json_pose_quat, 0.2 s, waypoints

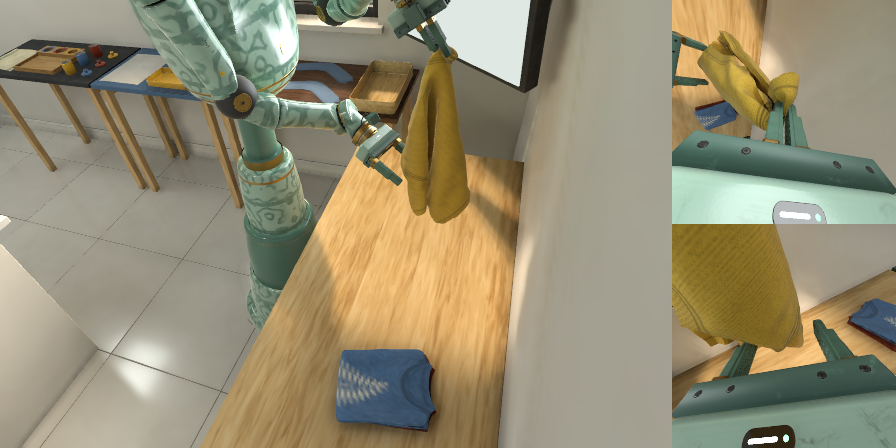R 456 -74 331, 85 -29 -43, -32 -95 0, 78. L 512 -30 613, 58 -7 -81, 82 2 58, 5. Base. Camera 634 -915 1015, -30 64 -71, 94 34 -9
{"right": {"position": [0.456, -0.074, 0.331], "rotation": [0.086, 0.836, -0.138, 0.525], "gripper": 0.078}, "left": {"position": [0.512, -0.030, 0.613], "rotation": [0.240, 0.673, 0.674, 0.188], "gripper": 0.005}, "base": [0.000, 0.000, 0.000]}

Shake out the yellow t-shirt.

{"right": {"rotation": [0.084, 0.836, -0.133, 0.526]}, "left": {"rotation": [0.237, 0.672, 0.675, 0.189], "gripper": 0.003}, "base": [0.000, 0.000, -0.001]}
